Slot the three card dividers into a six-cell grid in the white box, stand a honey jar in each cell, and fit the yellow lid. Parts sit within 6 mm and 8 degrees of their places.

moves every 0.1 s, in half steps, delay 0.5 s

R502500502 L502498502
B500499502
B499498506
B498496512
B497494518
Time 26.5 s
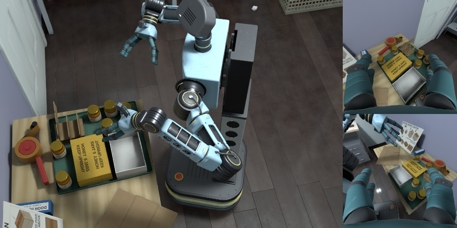C557 R458843542472548417406503534112t519434631i519566631m481566631r481434631e467876636 L435851472425557533542504591112t519566631i519434631m481434631r481566631e538860432

B497492524
R504498504 B496491529
B495489535
B494487540
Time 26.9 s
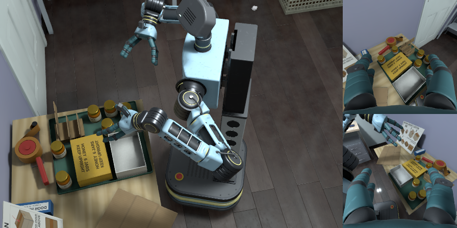C557 R458843542473548417405503532112t519434631i519566631m481566631r481434631e467876636 L436851471424557532541504591112t519566631i519434631m481434631r481566631e539860433

B494485545
L504498504 B493483550
B493481556
B492480560
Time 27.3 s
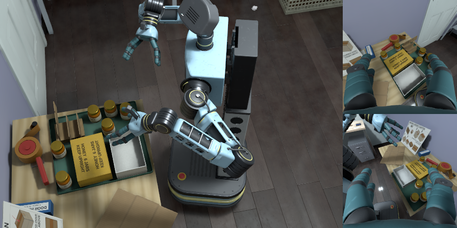C557 R461843540480548415403503525112t519434631i519566631m481566631r481434631e463876634 L445851467422557526534504594112t519566631i519434631m481434631r481566631e548860436

B492479564
B491478568
B491476571
B490475574
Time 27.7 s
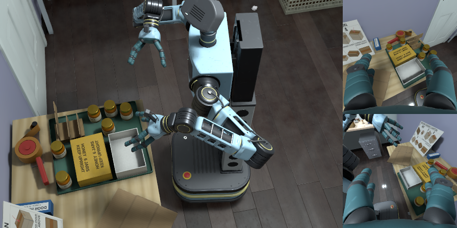C557 R467843536492548413401503511112t519434631i519566631m481566631r481434631e455876630 L461851461419557514520504598112t519566631i519434631m481434631r481566631e567860445

B490474577
B490474580
B490473582
B490472583
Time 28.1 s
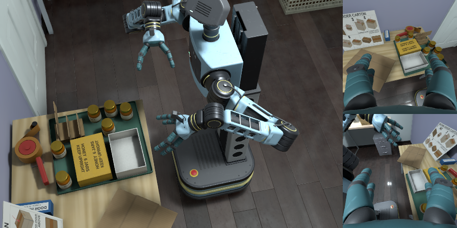C557 R476843532509548413400503491112t519434631i519566631m481566631r481434631e446876622 L484851458418557498500504600112t519566631i519434631m481434631r481566631e591860462

B489471584
B489472585
B489472585
B490471585
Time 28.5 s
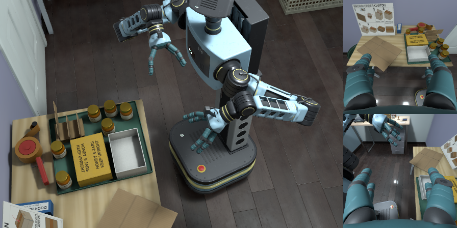C557 R488843529532548419406503465112t519434631i519566631m481566631r481434631e435876607 L517851460421557476474504596112t519566631i519434631m481434631r481566631e620860497

B490471585
B490472585
B490473583
B490473581
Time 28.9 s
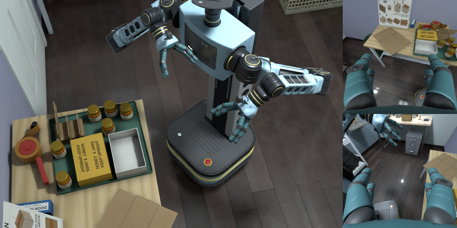C557 R499843530550548428417503445112t519434631i519566631m481566631r481434631e430876595 L542851469429557459453504588112t519566631i519434631m481434631r481566631e633860523

B490474579
B490474576
B490475573
B491477570
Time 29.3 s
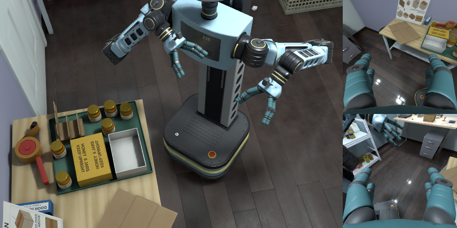C557 R511843533567548443434503425112t519434631i519566631m481566631r481434631e427876579 L568851486442557442432504573112t519566631i519434631m481434631r481566631e642860561

B492478567
B492479563
B492481558
B493483553
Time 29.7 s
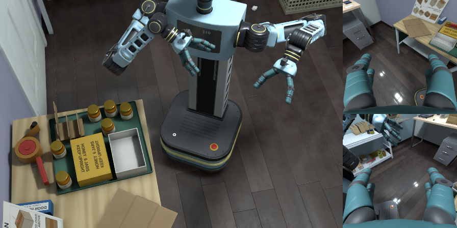C557 R520843539578548460453503412112t519434631i519566631m481566631r481434631e429876564 L587851506457557430417504555112t519566631i519434631m481434631r481566631e642860598

B493484549
B494485545
B494487539
B495489533
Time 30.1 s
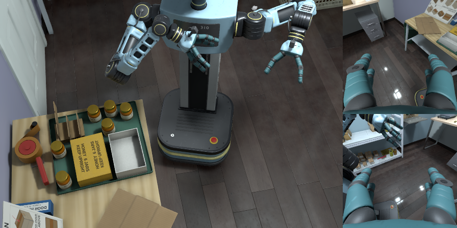C557 R527843546584548477471503404112t519434631i519566631m481566631r481434631e433876551 L599851527471557423407504537112t519566631i519434631m481434631r481566631e634860628

B496491527
B497493522
B498495516
B499497510
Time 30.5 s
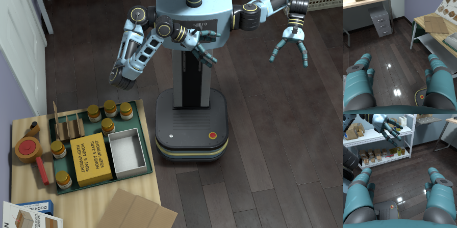C557 R531843551587548489486503401112t519434631i519566631m481566631r481434631e437876543 L605851543483557420403504524112t519566631i519434631m481434631r481566631e625860649

B499498505
hold
hold
hold
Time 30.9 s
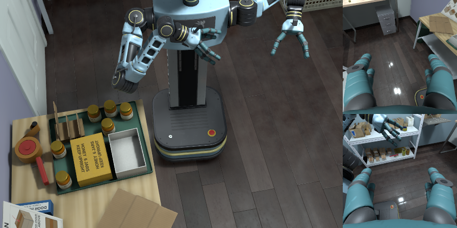C557 R533843555588548496493503400112t519434631i519566631m481566631r481434631e441876538 L608851552489557419401504516112t519566631i519434631m481434631r481566631e618860661

hold
R477500494500502500500t500511500i500490500m500490500r500510500
R453500484500504502500t500512500i500488500m500488500r500512500
R419500468502508502500t500511500i500489500m500489500r500511500
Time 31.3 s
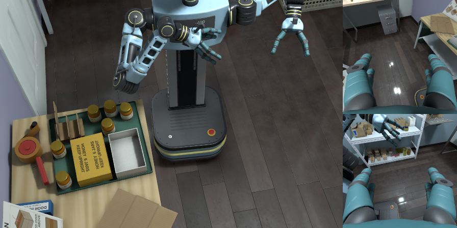C557 R534843555588548497495503400112t519434631i519566631m481566631r481434631e441876537 L608851554490557418401504515112t519566631i519434631m481434631r481566631e616860663

R392502456502510504500t500510499i500490499m500490499r500510499
R376504449502512504500t500511500i500489500m500489500r500511500e413530541
R368508448504514506500t500511500i500489500m500489500r500511500e413532549
R366510450504516506500t500512500i500489500m500489500r500511500e416532556
R364514452504518506500t500511500i500489500m500489500r500511500e420530562
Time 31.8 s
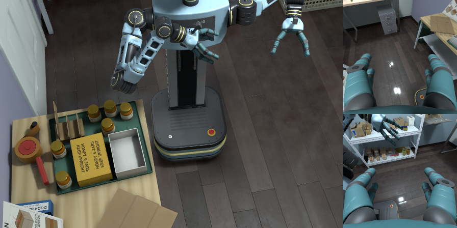C557 R529843553587549496493503400096t519445631i519557632m481557632r481443632e439876538 L608851553490557418401504515112t519566631i519434631m481434631r481566631e616860663

R362518456505518508500t500512500i500489500m500489500r500511500e427528564
R362520458505518508500t500512500i500489500m500489500r500511500e431524567
R363524460505520510500t500512500i500488500m500488500r500512500e420514580
R363526462505520510500t500513500i500488500m500488500r500512500e415506593
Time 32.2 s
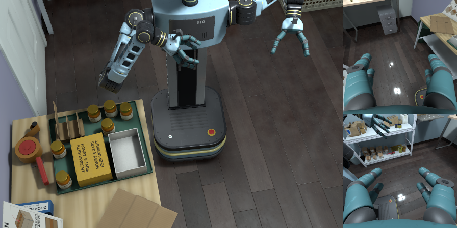C557 R507844544586550490485506401068t519459631i519543631m481543631r481457631e422883546 L608851553490557418401504515112t519566631i519434631m481434631r481566631e616860663

R361530466505522510500t500511500i500487500m500487500r500513500e421502598
R361532470505522510500t500506500i500488500m500488500r500512500e431500597
R364536474505524510500t500504500i500494500m500494500r500506500e445502594
R364538476507526510500t500502499i500497499m500497499r500503499e453498594
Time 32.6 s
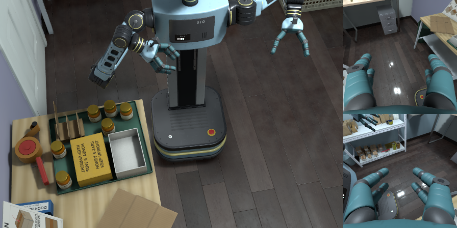C557 R485847536583553483475508403041t519474631i519531632m481531632r481469632e410887558 L608851553490557418401504515112t519566631i519434631m481434631r481566631e616860663

R364542478507526510500t500506498i500492497m500492497r500508497e459496595
R364546482507528512500t500501500i500498500m500498500r500502500e465492593
R365550486507528512500e471490590
R367552488507528512500t500497501e480492582
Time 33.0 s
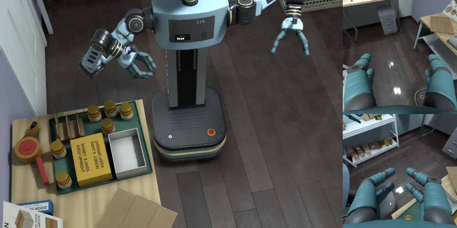C557 R465852531579557475464509407019t519483631i519519632m481519632r481481632e400888570 L608851554490557418401504515112t519566631i519434631m481434631r481566631e616860663

R367554492509530511500e484492577
R367558494509530513500t500499500e488490575
R369562498509532513500e495496567
R370564500509532513500e497494562
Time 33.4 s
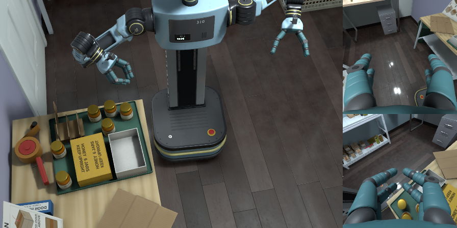C557 R443859527572561466451510414011t519487631i519514630m481514630r481486630e394889585 L608851554490557418401504515112t519566631i519434631m481434631r481566631e616860663

R372568504509534513500e502500554
R372570508509534513500e505506546
R374572509509536513500
R377574513509536513500
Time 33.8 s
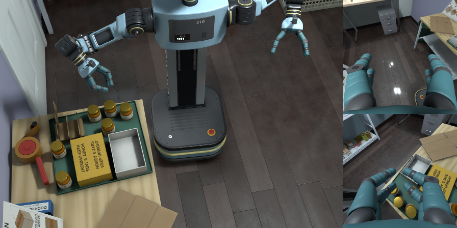C557 R421868525562566458437511423015t519485631i519515631m481515631r481485631e391888598 L608851554490557418401504515112t519566631i519434631m481434631r481566631e616860663

R379578515509536513500
R379580517509536513500
R381582521509536513500
R383584523511536513500
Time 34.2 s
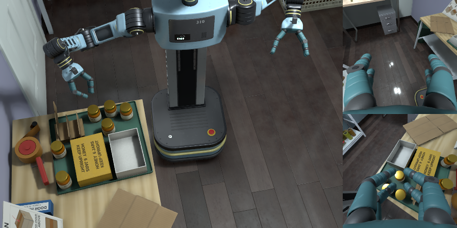C557 R400879525550572451424509436015t519485631i519515631m481515631r481485631e391888607 L608851554490557418401504515112t519566631i519434631m481434631r481566631e616860663

R386584525511538513500
R392582526509536513500
R407572523509532511500
R429556519507524510500
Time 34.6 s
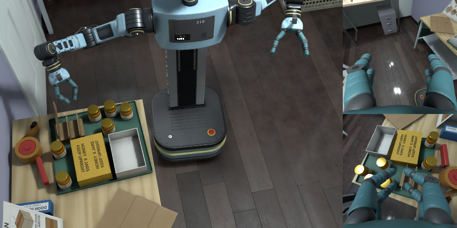C557 R379891527535577446412507453015t519485631i519515631m481515631r481485631e393890612 L608851554490557418401504515112t519566631i519434631m481434631r481566631e616860663

R457534511505516508500
hold
hold
hold
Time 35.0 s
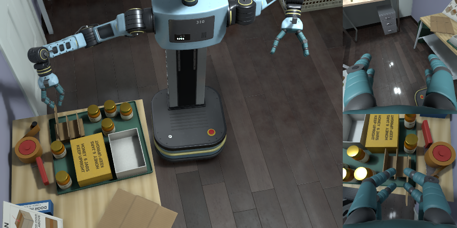C557 R361905531519581445404503471015t519485631i519515631m481515631r481485631e394891615 L607851554490557418401504515112t519566631i519434631m481434631r481566631e616860663

hold
R509500489500498500500
R516500477500494500500
R522500468500492500500
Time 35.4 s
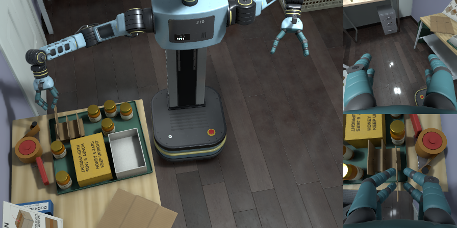C557 R353910532512583446402500479015t519485631i519515631m481515631r481485631e394891616 L607851554490557418401504515112t519566631i519434631m481434631r481566631e616860663

R522500468500492500500
R516498477
hold
hold
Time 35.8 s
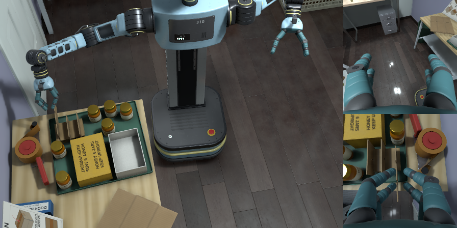C557 R354911532512583446402500479015t519485631i519515631m481515631r481485631e394891616 L607851554490557418401504515112t519566631i519434631m481434631r481566631e616860663

hold
hold
R502516500
R504534500
